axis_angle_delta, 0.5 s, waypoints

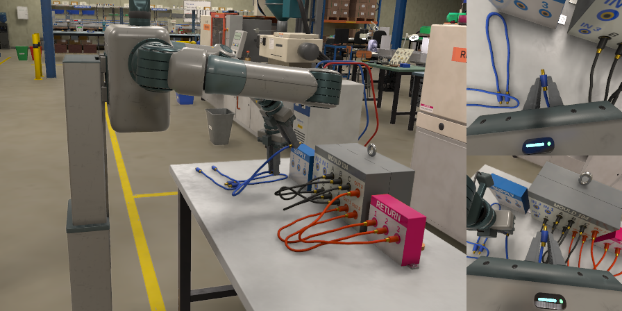R 600 54 1110, 57 17 -80, 29 -96 0, 17. L 598 220 951, 10 4 -99, 42 -91 0, 17. Base. Camera -99 -1466 1544, 29 92 -28, 96 -29 3

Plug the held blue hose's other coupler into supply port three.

right position: 3.4 9.5 -6.9; rotation: -0.07 0.36 -0.93 14.7; gripper: 0.0
left position: 5.4 11.6 -2.1; rotation: 0.12 -0.49 -0.86 25.9; gripper: 0.0
base: 0.0 0.0 0.0
